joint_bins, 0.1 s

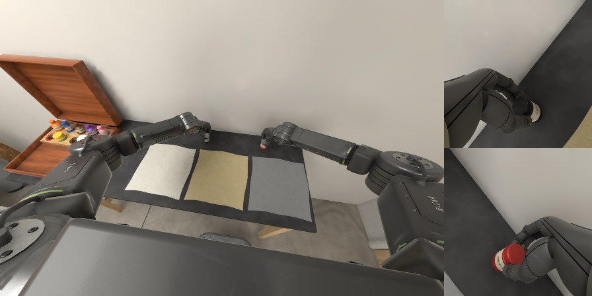R joints 66 36 -95 81 -138 42 -127, 604 -143 883, 0 0 -100, 97 25 0, 27, tips 13 18 105, 20 58 105, 5 57 105, -8 34 53, -18 33 48. L joints 55 38 -77 82 40 -46 41, 601 162 884, 0 0 -100, -97 26 0, 23, tips 12 -20 104, 20 -56 106, 5 -55 105, -8 -33 53, -17 -33 48. Torso joints 821. Base. Head 8 55. Camera 126 10 1480, 56 8 -82, 14 -99 0

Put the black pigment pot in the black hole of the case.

128 128 128 128 128 128 128 40 128 128 128 128 128 128 128 128 128 128 128 127 129 128 127 128 128 128 128 128 128 128 25 128 128 128 128 128 128 128 128 128 128 128 127 128 129 127 128 128 128 128 128 128
